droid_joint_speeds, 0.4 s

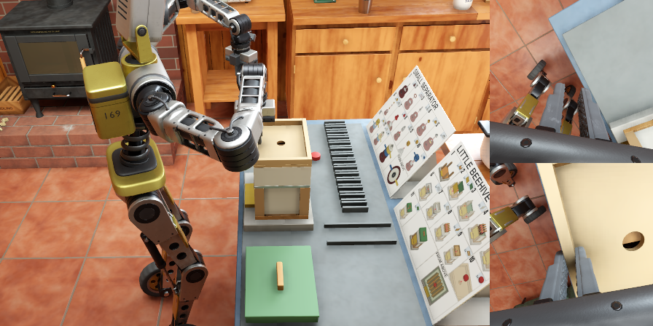R joints 107 68 -92 134 -76 95 -4, 308 -236 1076, 0 0 -100, 94 -34 0, 11. L joints 116 42 -112 112 -74 79 95, 400 160 1053, 0 0 -100, 50 -86 0, 18. Torso joints 463. Base. Camera -65 -1314 1877, 24 75 -61, 95 -32 -4

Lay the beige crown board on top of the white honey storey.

[-0.01, 0.00, 0.00, -0.01, 0.00, 0.00, -0.01, 0.70, 0.00, 0.00, 0.00, 0.00, 0.00, 0.00, 0.00, 0.84, 0.000, 0.000, 0.000, 0.000]
